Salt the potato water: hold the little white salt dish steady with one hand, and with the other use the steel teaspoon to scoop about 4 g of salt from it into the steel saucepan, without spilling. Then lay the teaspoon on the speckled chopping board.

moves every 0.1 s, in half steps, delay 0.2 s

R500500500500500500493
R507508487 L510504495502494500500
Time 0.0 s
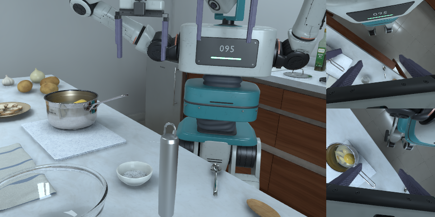C517 R486538499500600500599500485128e432496546 L545521478500600500599500485128e618467492

R520518467502500500481e507494461 L523510488506486500495
R532528444e518484443 L541516479512478499500
R543538427502500500469e530472436 L554520472516470499497
R546542419502500500500e537470429 L560524470516466501500
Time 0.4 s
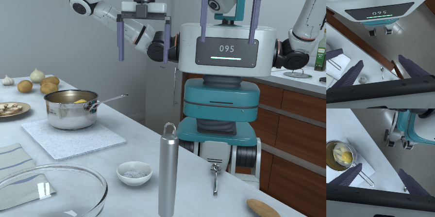C517 R488541494500600501599500485123e433496542 L548522477500600503600500492123e620468491

R548542416502502498488e541474425 L562524468516464501497
R548542416502502498500e545482425 L562526466518462503500
R546542417500500500488e547488425 L560526466520460505497
R546542419500500500500e551496424 L554528462518460505500
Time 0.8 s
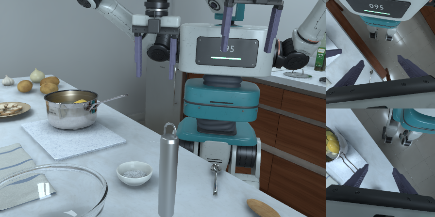C517 R497549479500600503599500484085e441490526 L560526471498599514599501514117e631471487

R548542418502500498489e553500426 L545532459519460507500
R546544417 L533536456519460509500
R546542417500502500490 L525538450517460511500
R546544417500502500500 L514540447517460511500
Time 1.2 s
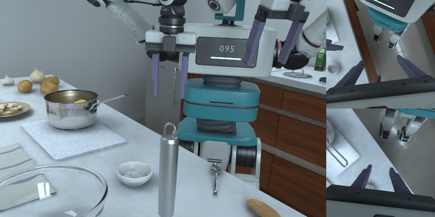C517 R508559459501600506599500484062e452488509 L572534461485595527588500547114e644478484

R546544417502500498491 L506540447517462513500e525532484
R546546417502500498500 L498544444515462515500
R544548419500502500496 L494544440513460517500
R545552421500502500500e576542447 L492546440511460517500
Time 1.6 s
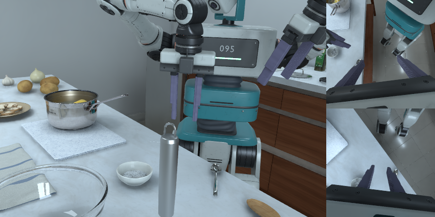C517 R519569442501600509599500483043e466493493 L575543450467589533570500571114e651486479

R543554425502500498500 L492546440511460517500
R541558427502500498500 L492542440509462519500e533554486
R537562429504500500500 L492540442507464520500e537560487
R534556440 L495534450505470516500
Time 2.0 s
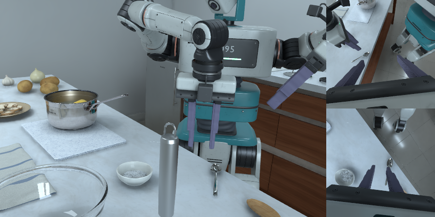C517 R527579427502599511599500483039e482504481 L573552439449581529549500587114e656494476

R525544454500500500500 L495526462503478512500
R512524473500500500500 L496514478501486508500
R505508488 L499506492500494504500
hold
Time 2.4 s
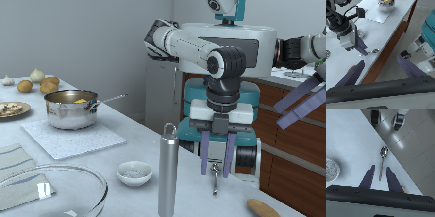C517 R534591415502599514598500483039e502520473 L572559428435573520528500596114e662504474

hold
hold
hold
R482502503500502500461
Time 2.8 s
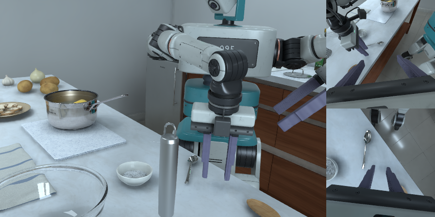C517 R535592413502599514599500483039e505522473 L572560427433572518526500597114e663505474

R464506508500506500500
R447508514500508498500
R441508516500506498500
R445506516500506500500
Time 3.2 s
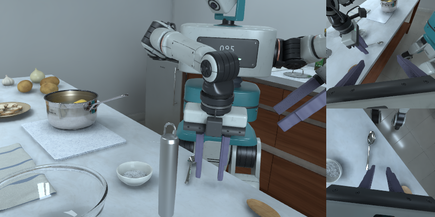C517 R530593414502599514598500480039e500520473 L572560427433572518526500597114e663505474

R457506511500506500500
R476504506 L500500500
R492502503
hold
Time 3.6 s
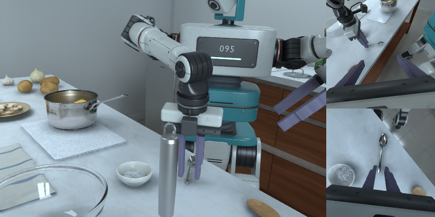C517 R519594417504599513597499476016e486517475 L572560427433572518526500597114e663505474

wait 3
R500502500
R500506500
R500508500500500502500
R500508500
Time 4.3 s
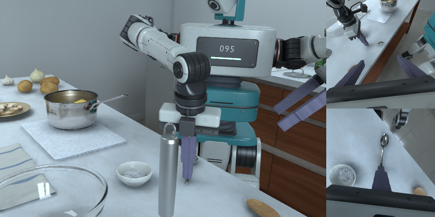C517 R519595417504599513597499476000e485517476 L572560427433572518526500597114e663505474

R500506500
R500506500
R500506500
R500504500
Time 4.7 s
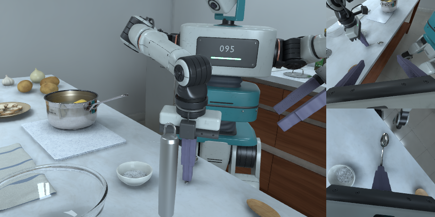C517 R519596417503599513597500476000e485518475 L572560427433572518526500597114e663505474

R500500500
hold
hold
hold
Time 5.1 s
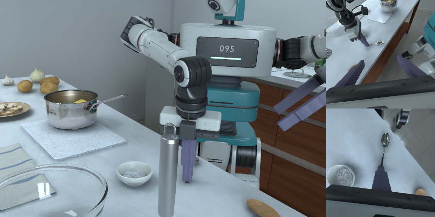C517 R519597417503599513597500476000e485518475 L572560427433572518526500597114e663505474

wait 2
R500490500
R500482502500500500532
R501484508
R503492516
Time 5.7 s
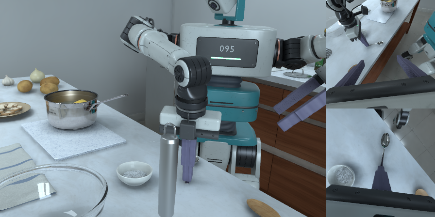C517 R519596417503599513597500476000e485518475 L572560427433572518526500597114e663505474

R506496522
R508494526
R506494524
R503496520
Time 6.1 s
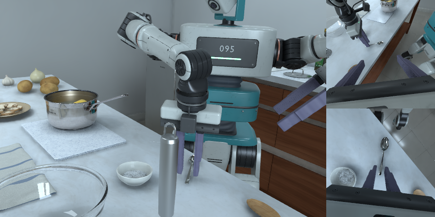C517 R520594420503599513597500476032e482515477 L572560427433572518526500597114e663505474

R503498510
hold
hold
R500504500
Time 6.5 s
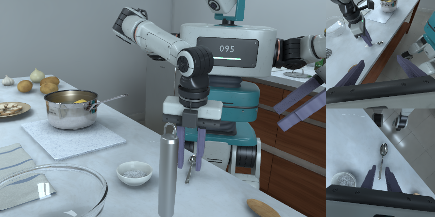C517 R521593424503599513597500476032e479512478 L572560427433572518526500597114e663505474

R500506502
R502508500
R502508500
R502508500502500498500
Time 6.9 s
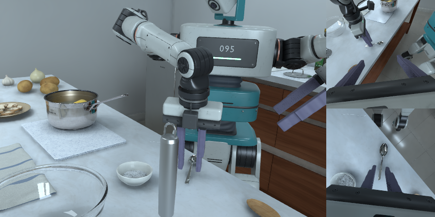C517 R521593424503599513597500476032e479513478 L572560427433572518526500597114e663505474

R500508502
R500508500
R500508500
R500508500
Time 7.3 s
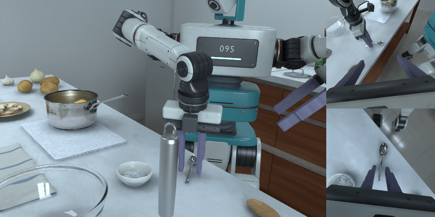C517 R521595424504599514597500476032e480514478 L572560427433572518526500597114e663505474

R500508500
R500508500
R500506500
R500506500
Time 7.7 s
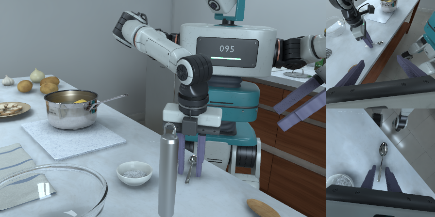C517 R521597424504599514597500476032e480515477 L572560427433572518526500597114e663505474

R500506500
R500500500
hold
hold
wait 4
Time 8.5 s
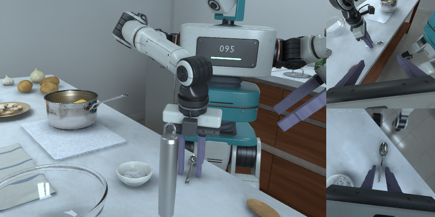C517 R521597424504599514597500476032e480515477 L572560427433572518526500597114e663505474

R502500500500500500468
hold
hold
hold
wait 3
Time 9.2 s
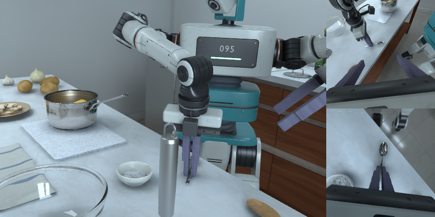C517 R521597424504599514597500476007e480515477 L572560427433572518526500597114e663505474

hold
R498482500
R494464498500504500500
R469450490498520500500
R440446480496536498500 L496500498
R418450476494550498500 L478506494500498504500
